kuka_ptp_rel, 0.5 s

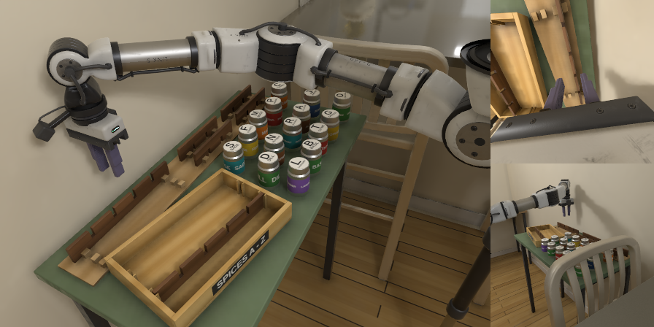R joints 8 98 -88 58 -85 96 -41, 852 241 138, 0 0 -100, 100 3 0, 32. Torso joints 585. Base. Camera 297 578 585, 44 -65 -62, -86 -51 -7

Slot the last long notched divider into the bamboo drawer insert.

PTP_REL {A1 0.41, A2 -5.49, A3 -3.25, A4 1.44, A5 -2.96, A6 -5.72, A7 0.60}
